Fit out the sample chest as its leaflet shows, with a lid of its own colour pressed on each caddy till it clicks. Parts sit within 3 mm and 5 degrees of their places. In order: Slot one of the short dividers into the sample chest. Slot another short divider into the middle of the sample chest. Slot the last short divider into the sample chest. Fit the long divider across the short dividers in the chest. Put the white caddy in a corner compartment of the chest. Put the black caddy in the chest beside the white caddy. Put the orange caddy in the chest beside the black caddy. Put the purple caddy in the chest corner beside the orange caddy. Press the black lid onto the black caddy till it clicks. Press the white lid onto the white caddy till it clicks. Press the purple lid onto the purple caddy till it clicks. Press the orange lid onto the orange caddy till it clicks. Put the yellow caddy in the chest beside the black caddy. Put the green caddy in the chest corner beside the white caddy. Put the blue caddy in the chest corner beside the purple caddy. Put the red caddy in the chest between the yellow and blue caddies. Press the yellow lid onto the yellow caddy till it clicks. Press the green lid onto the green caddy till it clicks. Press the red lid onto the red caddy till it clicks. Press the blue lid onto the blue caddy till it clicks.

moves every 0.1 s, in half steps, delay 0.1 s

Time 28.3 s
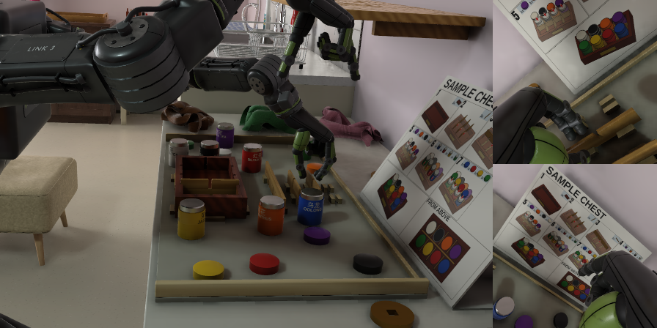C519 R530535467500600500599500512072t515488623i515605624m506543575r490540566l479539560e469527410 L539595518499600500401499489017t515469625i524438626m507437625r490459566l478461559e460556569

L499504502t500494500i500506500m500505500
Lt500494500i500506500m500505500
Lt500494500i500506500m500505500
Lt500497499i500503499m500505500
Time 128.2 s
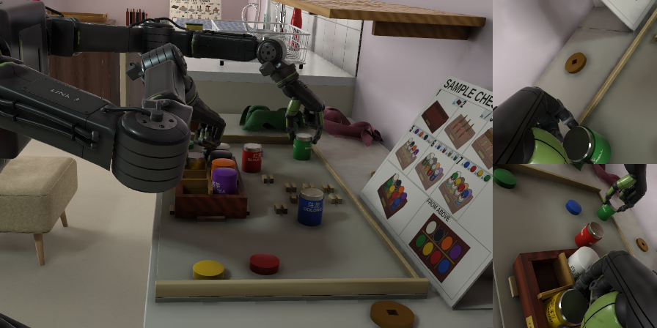C519 R479589513498600500564501577025t515518624i515573625m506545563r489543556l478542551e471556418 L542591575500600499405500533025t515482624i515427625m507456571r490460563l479461557e446543602

Lm500500497r500500497l500500498
hold
Lm500500497r500499497l500499498
hold
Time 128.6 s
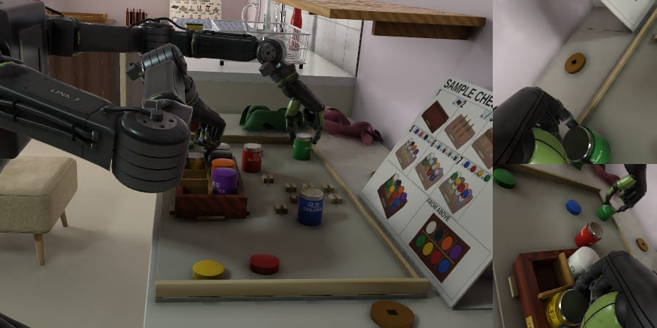C519 R479589513498600500564501577025t515518624i515573625m506545563r489543556l478542551e471556418 L541591575500600499405500533025t515482624i515427625m507456566r490460559l479460553e446543602

hold
Rt500506499i501494499 L497480496m500499498r500499499l500499499
R498498499t501500500i500499500 L494458494503500499500e498474504
Rt500498500i500502500 L478438482503502499500
R498494499t500496500i500504500 L459430467500506500500r499499499
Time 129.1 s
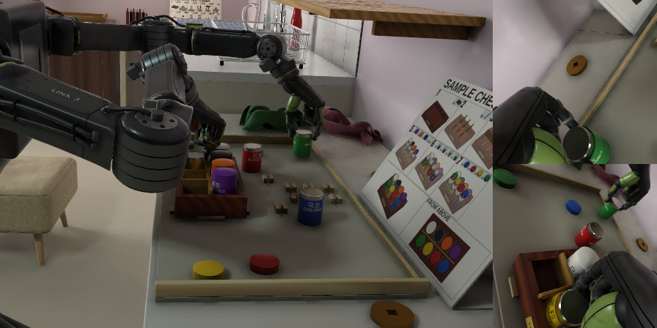C519 R479589513498600500564501577027t515517624i515573625m506545563r489543556l478542551e471556418 L541587574500600500405500533025t515482624i515427625m507456563r490459557l478459552e446540602

R498482499t500495500i500507500m500499503r500499502l500499501 L436442450500510500500
R499462497t500496500i500506500m500500506r500498506l501498505 L418460438500512500500
R506438494500502500500t500499500m500500506r501498506l500499503 L409472429500514500500e465482531
R518428487t500498500i500504500m500500506r500499503l501498506 L409476429499514502500e472482523
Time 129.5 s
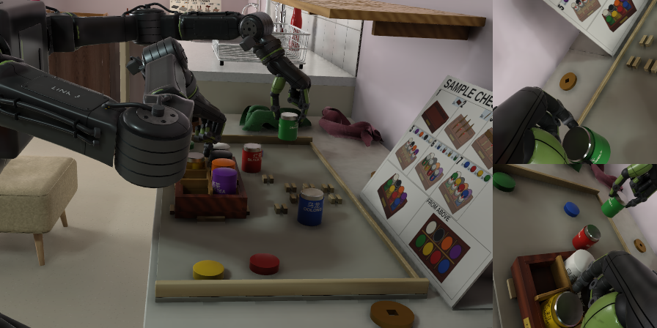C519 R479585513498600500564501577034t515512624i515579625m506544566r490541558l478541552e471553418 L528576564501600501408500539026t515482624i515427625m507455563r490458556l478458551e439535609

R550450470500506500500m500499505r500500504 L409476429499514502500e476490519
R580480452501510498500i500502500m500499504r500500504 L410476427499514502500e481490515
R595500442501512498500m500500503l500500502 L410476427499514502500e485486510
R595510442500512500500r500500502 L408476426499514502500e494488503
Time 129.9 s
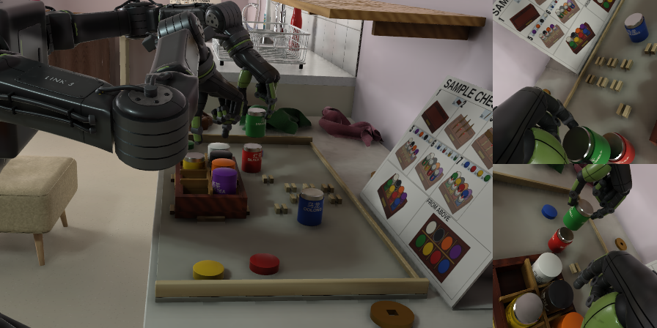C519 R487575508499600500567501574037t515511624i515583625m506543572r490540563l479539558e471547414 L510572551501600501412500547026t515482624i515427625m507455563r490458556l478458551e433532614

R594512443498512499500 L407476428499514502500e498484499
R594514443499512497500 L409478429499514502500e502480496
R595514444499514497500 L417486435499512502500
R593512445499514497500 L430498444499510502500
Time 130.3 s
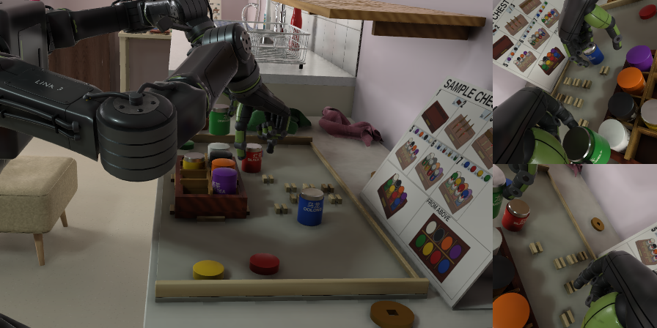C519 R511577494499600500574501567038t515510624i515583625m506544574r490540566l478539559e468549408 L488567534500600500418500557026t515482624i515427625m507455563r490458556l478458551e432528614

R586510449501512498500 L454514464499508502500
R574510455501510498500 L479526484
R553506469499506497500 L493518496
R534504479499504497500 L496506498
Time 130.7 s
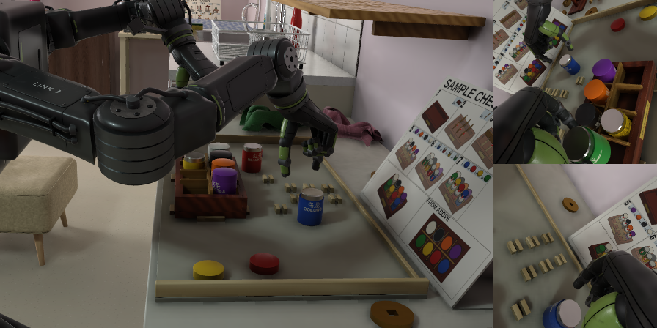C519 R530580483499600501580500560038t515510624i515583625m506544574r490540566l478539559e468549407 L478570526500600500421500561026t515482624i515427625m507455563r490458556l478458551e434528613

R515500490
R502498496 L498498499
hold
hold
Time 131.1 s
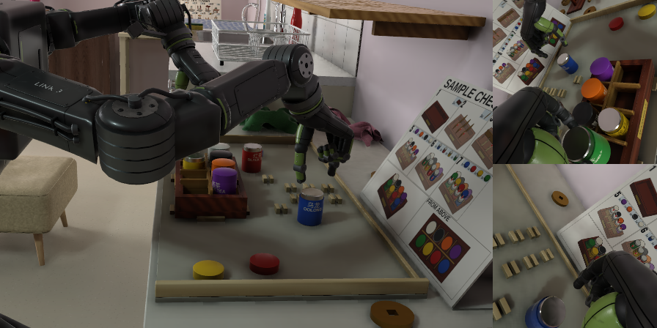C519 R535581480500600500581500559038t515510624i515583625m506544574r490540566l478539559e468549408 L477571525500600500421499561026t515482624i515427625m507455563r490458556l478458551e434529613

hold
hold
R499498502 L499498502
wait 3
R495508502 L499514502498500499500
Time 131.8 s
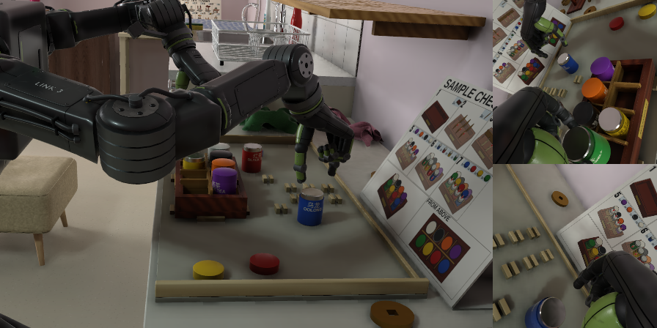C519 R535581481500600500581500559038t515510624i515583625m506544574r490540566l478539559e468549408 L478571526499600500421500561026t515482624i515427625m507455563r490458556l478458551e434529613

R492522502 L499532502496500500500
R492536502499500502500 L497542501
R494540503 L498546499
R496534503 L498548499
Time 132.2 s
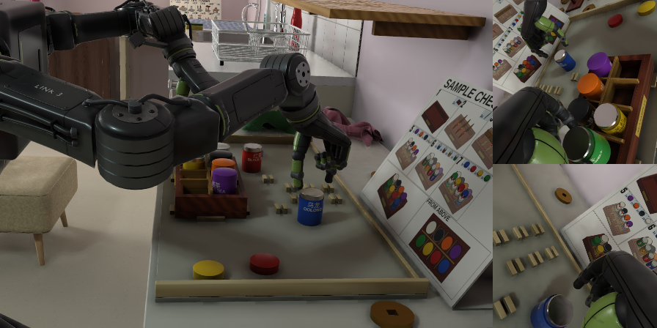C519 R534586481500600500581500559038t515510624i515583625m506544574r490540566l478539559e468551408 L478577526499600498421501561026t515482624i515427625m507455563r490458556l478458551e434533614

R497524501t500505500i500495500 L496544498
R498514499 L497532501
Rt500505500i500495500 L497522501
Rt500504500i500495500
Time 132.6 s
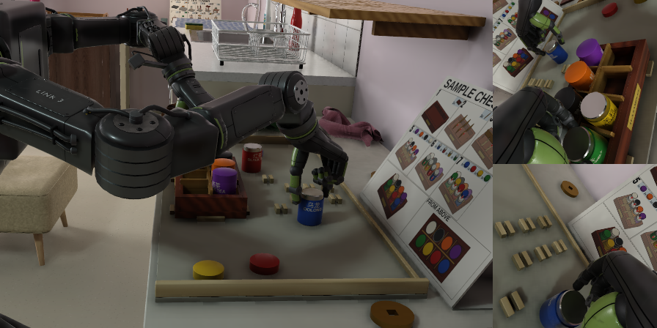C519 R534592481499600500581501559033t515514624i515579625m506544574r490540566l478539559e467554408 L478587526499600498421501561026t515482624i515427625m507455563r490458556l478458551e434538614

R498498499t500503500i500495500 L498500499
Rt500503500i500495500
Rt500504500i500498500
Rt500501500i500498500
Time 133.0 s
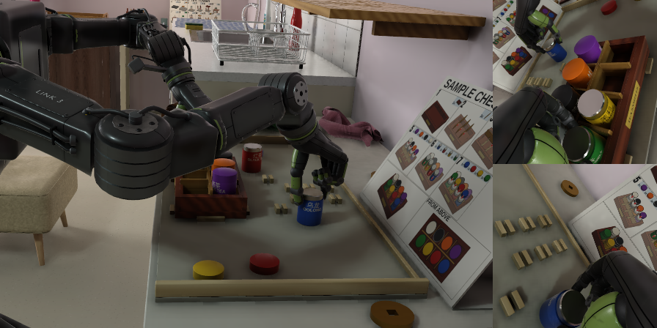C519 R534592481499600500581501559027t515517624i515575625m506544574r490540566l478539559e467554408 L478588526499600498421501561026t515482624i515427625m507455563r490458556l478458551e434539614

Rt501505499i501494499m500500499r500500499l501500499
Rt501510498i502489498m500500497r500500497l501500497
Rt501511498i502488498
R498494499t501512498i501488498m500500497r500500497 Lt500491499i501509498
R496478500m500500497r500500497l501501498 Lt500497500i500503500
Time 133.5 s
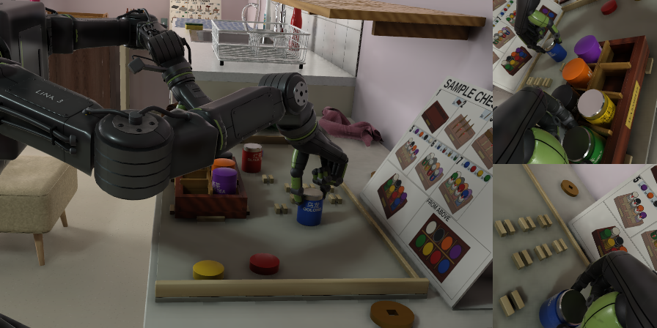C519 R534592481499600500581501559025t515518624i516573625m506544572r490540563l479539557e467554408 L478588526499600498421501561026t515482624i515427625m507455563r490458556l478458551e434539614

R493456501m500500497l501501498 L498496499t500501500i500499500
R481432501500498500500m500500497r500500497l500501498 Lt500503500i500497500
R464416504500496500500 L500494500t500505500i500495500
R435418506501492498500m500500497r500501497l500500498e501476494 L498482499t500506500i500493500m500501505r500500503l500501502e501484498
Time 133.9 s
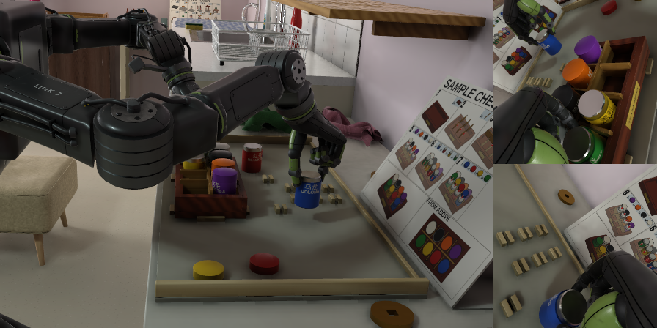C519 R531581481500600500580500559025t515519624i515573625m506544568r490540560l479540554e467550407 L478588526499600498421500561029t514484624i515425626m507455563r490458556l478458551e434539614

R409434508500488500500e487480473 L499464502t500502500i500495500m500502507r500501504l501503503
R393456509500486500500m500500497r500501498l500501498 L504442505i500498500m500501509r500502507l501502505
R383472510500484500500 L517430511t500501500i500498500l500501503
R381482511501484503500 L545454531502502501500m500499504r500501505l500500502
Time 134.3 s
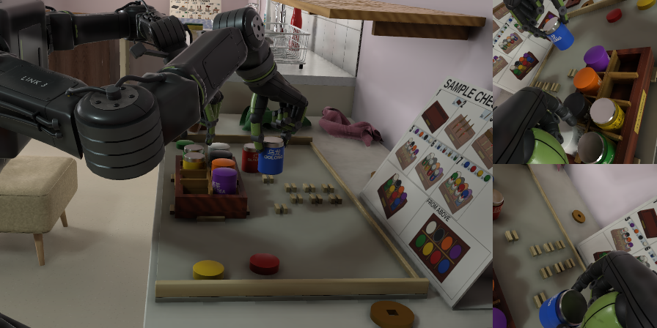C519 R511569483501600500575499566025t515519624i515573625m506544565r490541557l478541552e465545401 L479578527500600498421501561034t514487624i515419626m507457571r490460562l479461556e433534614

R382484509500484504500m500501498r500501499l500501499 L572486552503502499500r500500502l500500502
R392494511498484504500 L583510560t501501500r500500502
R406502511499486502500 L585520561501502498500l501500502
R440518506501492503500r499501499 L577520555l501500502
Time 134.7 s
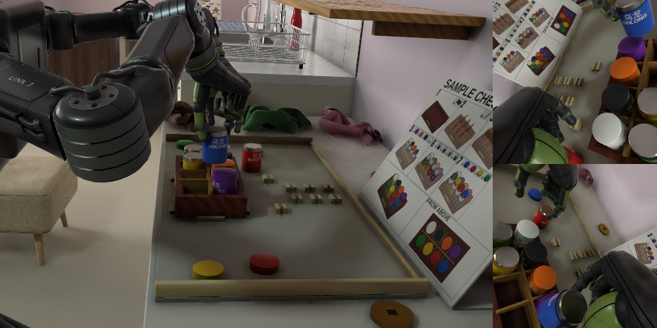C519 R489567485501600499567500574025t515519624i515573625m506545563r490542556l478542551e461544396 L492576536500600499422500562037t514489624i515418626m507456574r490460565l478461558e432533615

R472528501501496503500 L565516548503502499500
R491520500 L549512535e512504490
R496506500 L532506521e508496493
L514500512e504500497
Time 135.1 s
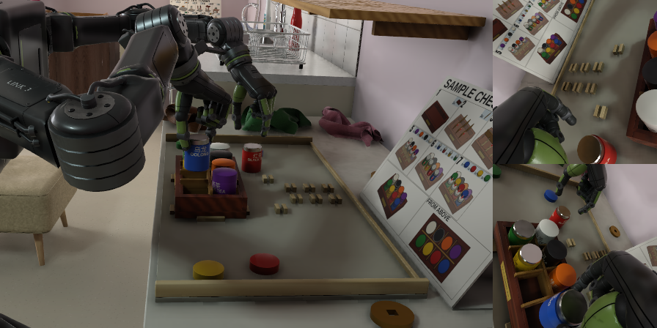C519 R481571486500600500564501577025t515519624i515573625m506545562r490543556l478542551e460546394 L508580547499600500423500563037t515489624i515418626m507456574r490460566l479461559e434536613

Le500502500
hold
hold
hold
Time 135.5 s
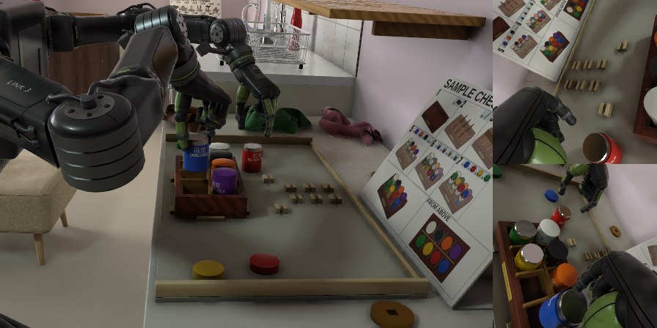C519 R481572486499600499564501577025t515519624i515573625m506545562r490543556l478542551e460546394 L509580548500600500423500563037t515489624i515418626m507456574r490460566l479461559e435536613

hold
R499514502 L497510496
R501532503501500498500 L496524495
R500544500 L496534495
R498546499 L496538498
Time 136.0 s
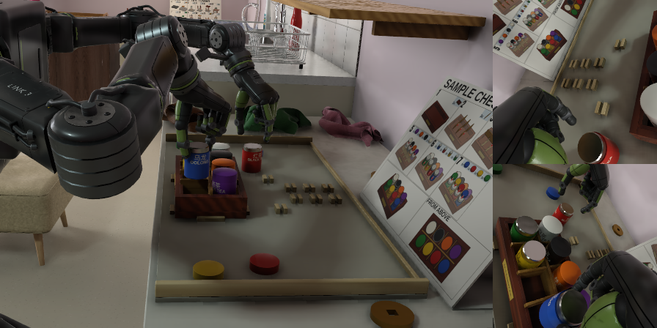C519 R482576486500600500564500577025t515519624i515573625m506545562r490543556l478542551e459548394 L509584547500600500423500563037t515489624i515418626m507456574r490460566l479461559e435537613

R498546499 L496534498
R498542499 L497524501t500495500i501504500
R498532499 L497514501
R496522498 Li500505500
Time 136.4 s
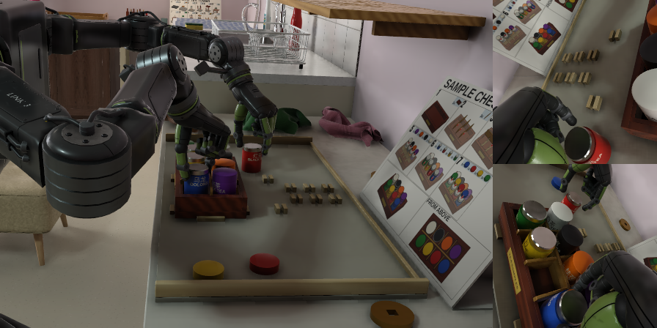C519 R482586486500600500564500577025t515519624i515573625m506545562r490543556l478542551e457554393 L509591547500600500423500563034t515487624i515419626m507456574r490460566l479461559e435540613

R498510499 L498500499t500496500i500505500
Lt500496500i500505500
Li500506500
Lt499500500i500501500
Lt500497499i500505499
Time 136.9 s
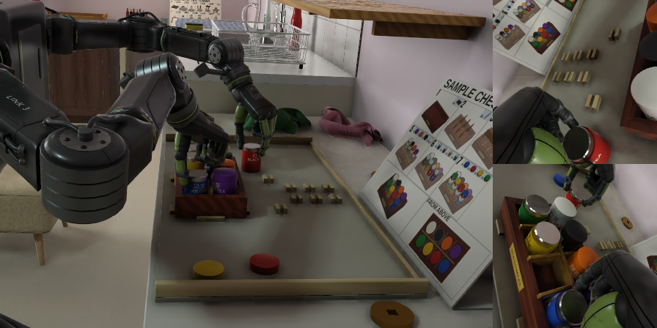C519 R482589486500600500564500577025t515519624i515573625m506545562r490543556l478542551e456555393 L509591547500600500422500563027t515483625i515425626m507456574r490460566l479461559e435541613

Lt500492498i501508498m500500498r500499498l500500498
Lt501488498i501512498m500500497r500500497l501500497
Li501510498m500500497
Rt500508499i501491499 L498494499t501488498i501511498m500500497r500500497l501499497
R497498501t500503500i500497500 L498478499m500500497r500500497
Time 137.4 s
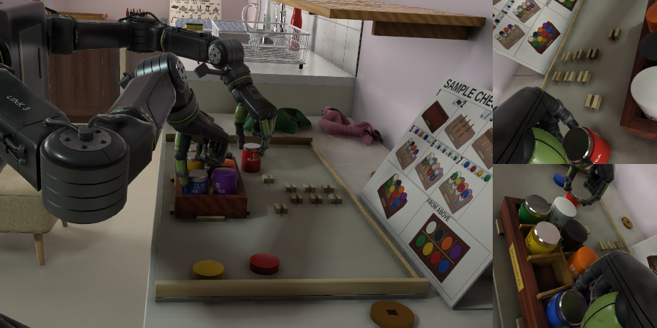C519 R482589486500600500564500577025t515519624i515573625m506545562r490543556l478542551e457555393 L509591547500600500422500563025t515482624i515427625m507456571r490460563l479461557e435541613

R497496501t500499500i500501500 L497454496m500500497l500500498
Rt500497500i500503500 L491428486m500500497r500500497l500500498
R498494499t500495500i500505500 L483408473e505458496
R498478499t500496500 L467412446m500500497r500499497l500499498e510452490
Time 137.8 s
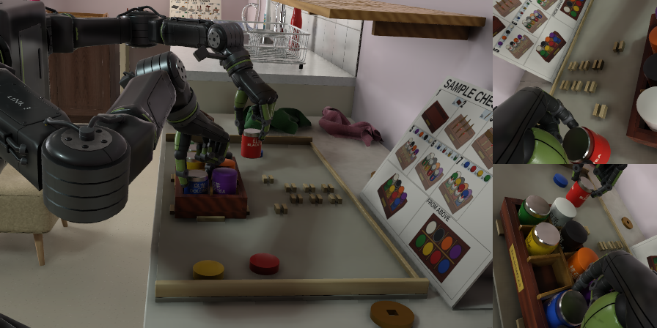C519 R482588486500600500564500577029t515516624i515576625m506545562r490543556l478542551e457555393 L508580545500600500422500563025t515482624i515427625m507456567r490460560l479460554e435538613

R498458495t500498500i500503500m500499503r500499502l500499502 L455428424500498500500
R500440482500504500500i500502500m500499506r500499504l500499503 L443458406
R506432460500508500500t500496500i500505500m500500507r501497505l501498505 L439478397m500499498r500499498l500499499
R510468426500512500500i500505500m500500506r500499506l501499503 L437494394
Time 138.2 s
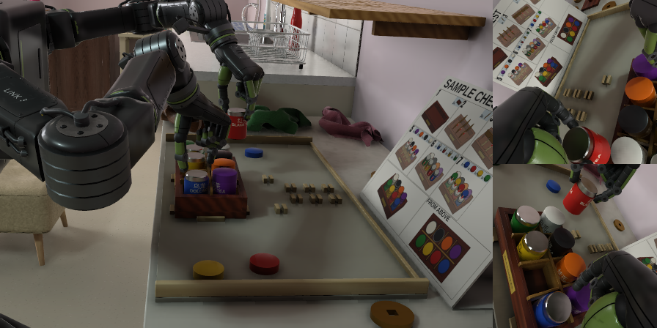C519 R482578484500600500566500575034t515513624i515580626m506544567r490541559l478541553e457551392 L497568528500600500422500563025t515482624i515427625m507456564r490459558l478459552e439529609

R514510397500516500500m500500506r500500504l501498504 L436498395e543480448
R514532385500518500500r500501503 L439500402497498501500r500498499l500499499e541478445
R513538382500518500500r500500502l501499503 L447502413e538480441
R514538385500518500500r500500502l500500502 L463512442
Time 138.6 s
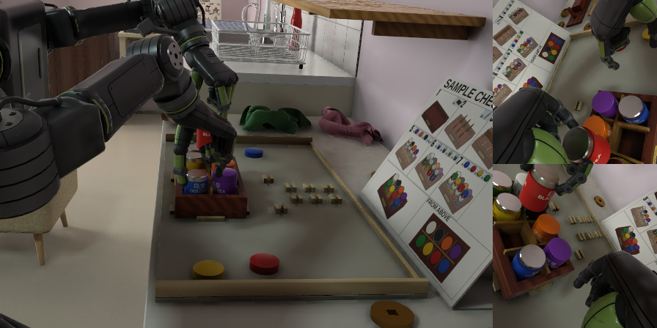C519 R485581461500600500575500567039t515509624i515584626m506544573r490541564l479539558e441547377 L484568506500600500421500562026t515482624i515427625m507455563r490457556l478458551e448524598

R517536387498520499500r500500502 L479520471500500500500
R514532397498518499500 L491514491
R511530406498516499500
R507522431498512499500
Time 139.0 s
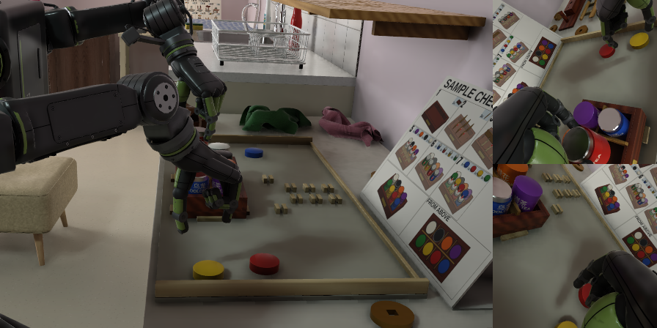C519 R489589437500600500583500556040t515509624i515584626m506544574r490541566l478539559e420542366 L480571499500600500421500562026t515482624i515427625m507455563r490457556l478458551e452524591

R505514453500508500500
R503506477
hold
L496498503
